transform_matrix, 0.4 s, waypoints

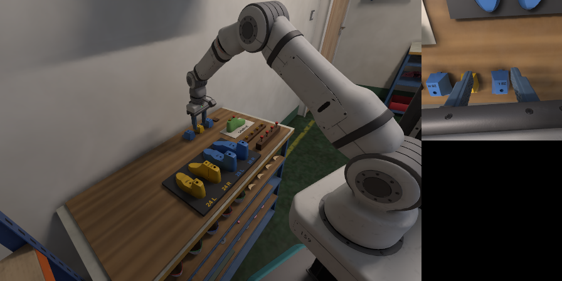R 167 -664 120, 2 -10 -100, 92 39 -2, 55. Base. Camera 462 78 589, -34 -74 -58, -88 47 -8
matrix: -0.386 0.922 0.024 0.167 0.917 0.386 -0.096 -0.664 -0.098 -0.015 -0.995 0.120; gripper: 0.055
base: 0.000 0.000 0.000

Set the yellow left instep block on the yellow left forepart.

matrix: -0.414 0.910 0.036 0.137 0.906 0.416 -0.075 -0.747 -0.083 0.002 -0.997 0.084
